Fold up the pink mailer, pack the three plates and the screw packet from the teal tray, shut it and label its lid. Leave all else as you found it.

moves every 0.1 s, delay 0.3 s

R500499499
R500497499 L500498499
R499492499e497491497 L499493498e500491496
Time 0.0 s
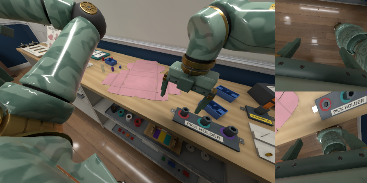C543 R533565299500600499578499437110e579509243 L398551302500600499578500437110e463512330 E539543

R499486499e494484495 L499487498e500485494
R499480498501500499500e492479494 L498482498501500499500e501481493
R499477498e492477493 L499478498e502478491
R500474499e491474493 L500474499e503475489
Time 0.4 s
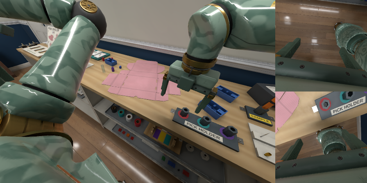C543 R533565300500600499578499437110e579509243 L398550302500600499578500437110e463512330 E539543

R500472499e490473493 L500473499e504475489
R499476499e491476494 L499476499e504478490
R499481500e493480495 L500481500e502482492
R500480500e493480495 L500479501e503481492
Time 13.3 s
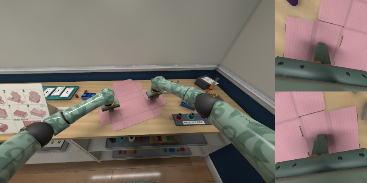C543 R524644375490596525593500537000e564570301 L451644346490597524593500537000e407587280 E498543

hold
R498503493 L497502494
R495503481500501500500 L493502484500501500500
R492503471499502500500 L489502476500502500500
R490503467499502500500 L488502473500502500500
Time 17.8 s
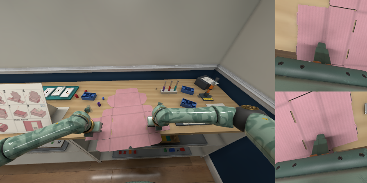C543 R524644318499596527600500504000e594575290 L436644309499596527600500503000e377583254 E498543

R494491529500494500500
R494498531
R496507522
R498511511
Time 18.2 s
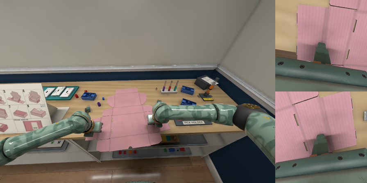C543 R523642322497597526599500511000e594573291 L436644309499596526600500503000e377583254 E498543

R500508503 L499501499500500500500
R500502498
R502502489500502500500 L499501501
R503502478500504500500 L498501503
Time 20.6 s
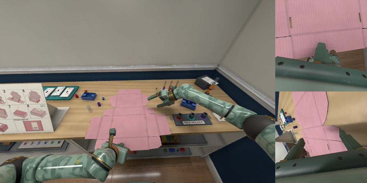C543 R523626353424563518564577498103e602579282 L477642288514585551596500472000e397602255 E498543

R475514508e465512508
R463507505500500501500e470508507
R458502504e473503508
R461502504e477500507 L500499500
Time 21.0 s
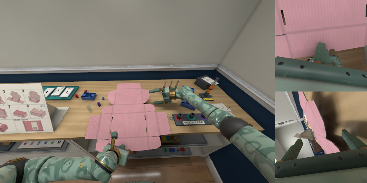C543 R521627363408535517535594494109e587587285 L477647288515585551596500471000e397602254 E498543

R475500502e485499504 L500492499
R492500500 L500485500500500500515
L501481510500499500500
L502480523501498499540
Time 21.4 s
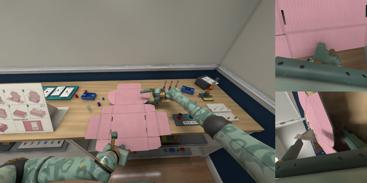C543 R505629365408534517533594494109e575589289 L477647288515585551596500471000e397602254 E498543

L503485534502497499540e507493519
L504490542502496500540e510492522
L505492545502496500540e511493521
L505494542503496499540e510493518
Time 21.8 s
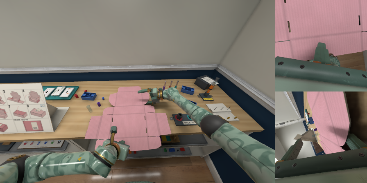C543 R502629365408534517534594494109e573589289 L477640293515584552596500473000e398601257 E498543

L503502530502497499540
L501511517501498500513
L500518507501499500500
L500520502
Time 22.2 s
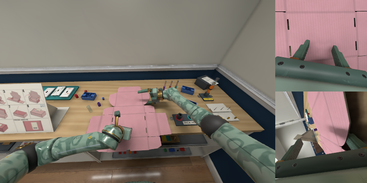C543 R502629365408534517534594494109e573589289 L479637312512582555598500479077e403598266 E498543

L500512500
L500506499
hold
hold
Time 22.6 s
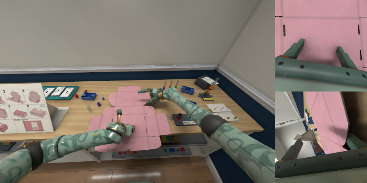C543 R502630365408534517534594494110e573589289 L479643317511582557598500481090e404599266 E498543

R500485496500498503500
R501470490501496506500
R503466484502494510500
R503468478503492513500
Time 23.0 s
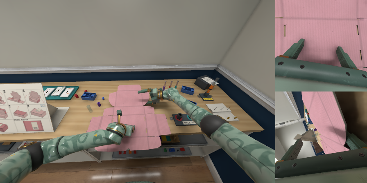C543 R502629365407534517533594494110e573589289 L479643317511581557598500481090e404599266 E498543

R503474473509490513500e510515484
R501479468516490512500e505521479
R501486465519490510500e502523476
R501491464521491508500e503520477
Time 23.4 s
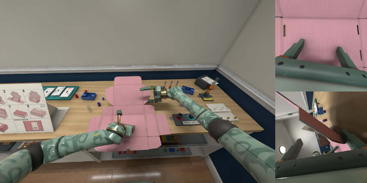C543 R504615357402518509519598501110e580591286 L479643317510581557598501481090e404599266 E498543

R500497463523492507500
R501500463523493507500
R502504463524494505500
R502508464524495504500
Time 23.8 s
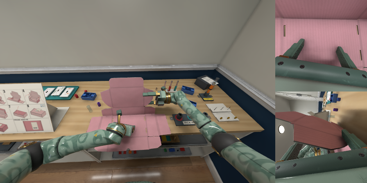C543 R505609342400504499503594533110e583600276 L479643317511581557598500481090e404599266 E498543

R502512466524496503500
R501513469523497502500 L500505498499501500500
R501509481514498501500
R500502496502499500500
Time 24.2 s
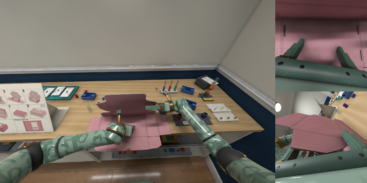C543 R506611327400498492494575566109e585607264 L479643317511581557598500481090e404599266 E498543

R499495517486500498500
R499489535473502497500
R502489543468505496500
R505493543468506495500
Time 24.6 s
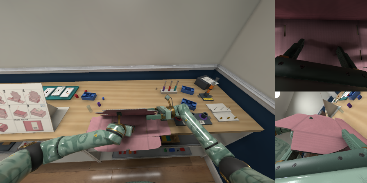C543 R507614321400499491492565575109e585610257 L479643317511581557598500481090e404599266 E498543

R511497542470508495500
R517500539473508495500
R527501531478507497500e501487515
R536502522484505498500e499493508 L499503498499500499494
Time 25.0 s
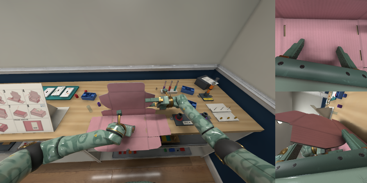C543 R507610337400501496499590543109e585603271 L480643317511581557598500480090e404599266 E498543

R540504518487503499500e499493509 L497492493499498493500
R537504516489503499500e498491511 L494481485498497485484
R522501510493502499500e497493507 L491480477499495477500
R507499502 L490485471499492472489
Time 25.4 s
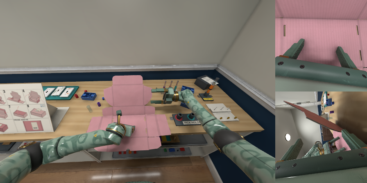C543 R521611351400506504506599509109e584597277 L479643316512581557598499481084e404599266 E498543

L489488469499491470500
L489488469499492469489e461483453
L489488469500492469500e465480451
L488490470500492469500e472482449
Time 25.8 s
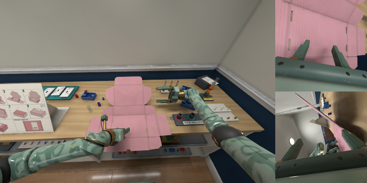C543 R529612355400507505507600500109e584595281 L476635306535574558593464490063e390596255 E498543

L489493472499492470500
R500500500 L490497475498492471500
L491500478498493473500
L492502480498494476497
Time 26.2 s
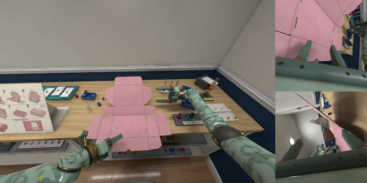C543 R529612355400507505507600500109e584594281 L471631293557553563567426501052e375588234 E498543

L493503481498495477497
L490506480497494476500
L486510479496492476500e571514422
L489522485498493481500e559513456
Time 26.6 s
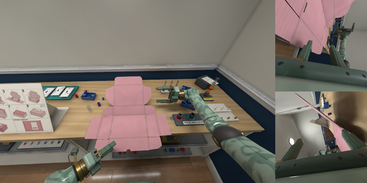C543 R529612355400507505507600500109e584595280 L468630284567530568533406509049e376588208 E498543

L495532493500496488500e542516485
L499523498500498495500
L500508500
hold
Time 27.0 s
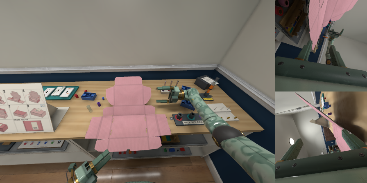C543 R529612355400507505507600500109e584595281 L463638277567512573502401514049e402595178 E498543

hold
R500500500500500500466 L510501508
R500500500500500500460 L519503517
R500500500500500500460 L521503521
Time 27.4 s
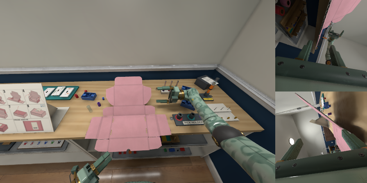C543 R529612355400507505507600500109e584595281 L463642277567510574499401514049e408598177 E498543

R500500499500500498460 L520503519500501500495
R502505495501501489500 L517503516
R504511490502502478460 L513502513500500500473
R506513488503502473460 L507500507
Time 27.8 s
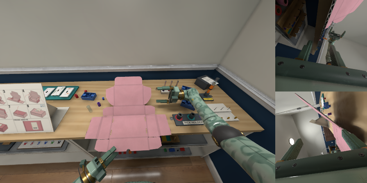C543 R529612355400508505508600500109e584595281 L470643284567510574499401514049e409603182 E498543

R507513488503503473460 L502500502500500500478
R507513489502503473471
R507511490502502475500 L500499500497500500500
R505506494501501484500 L501494500486501499500
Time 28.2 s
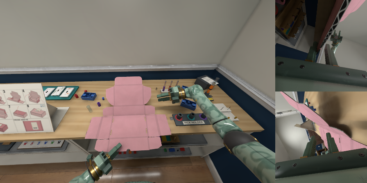C543 R531617351408539509539592502017e592595275 L475644288567510574499401514008e411608188 E498543

L501489500475501498500
L500489499470500498500e423471569
L498493499468501498500e440469573
L498496499467502499500e461472564
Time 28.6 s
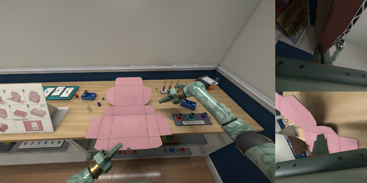C543 R533620348424564513564576503000e600592273 L475642289567519572499404527003e404606192 E498543

L499494500467501499500e476476554
L500494502467501498500e486482545
R500502500 L501494503468501498500e493485541
R498512500500500498500 L501494504468501498500e497486541
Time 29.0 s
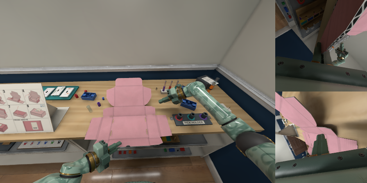C543 R533620348424564513564576503000e600592273 L475638289567548556497426567003e379595219 E498543

R496523500500500495500 L501496505468501498500e500486540
R496529501500500494500 L501498505468500498500e504489537
R497528501500499495500 L501499505470500498500
R497517500500499497500 L501499503481500499500
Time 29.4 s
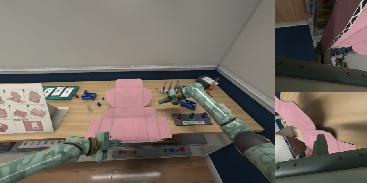C543 R532624348425565512566575503000e599592273 L474636290569567527496465594003e375587238 E498543

R499504500
hold
hold
R500500500
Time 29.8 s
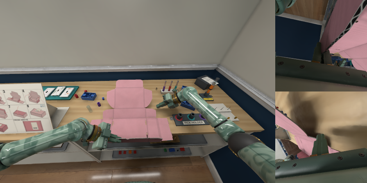C543 R531634348429570512570571503000e595595273 L474635292570571503497498600003e376583250 E498543

hold
R495508500500501500500
R485523501
R482524493
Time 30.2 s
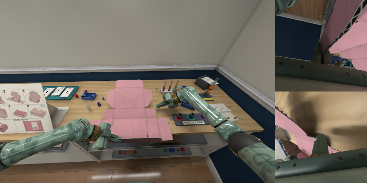C543 R531634348429570512570571503000e595595273 L474635292570571504497498600003e377583250 E498543

R487511479
R494495471501501498500
R494486470501501496500
R491482473502502494500
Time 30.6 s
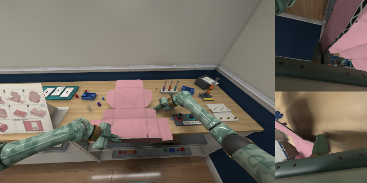C543 R526641346429570512570571503000e591598273 L475635292570571503497499600003e377583250 E498543

R486481478504504492500
R481483482506504490500e501502497
R476485485507504490500
R472490492507505490500
